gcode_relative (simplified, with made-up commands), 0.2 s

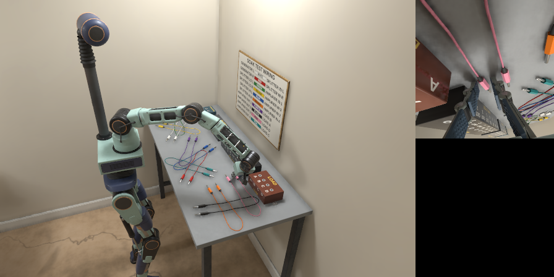R 588 -176 27, 3 58 -81, -100 5 0, 29. Base. Camera 41 -1360 1098, 25 80 -54, 95 -30 0

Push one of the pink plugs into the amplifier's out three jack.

G91 G1 X0.0 Y-0.7 Z-1.5
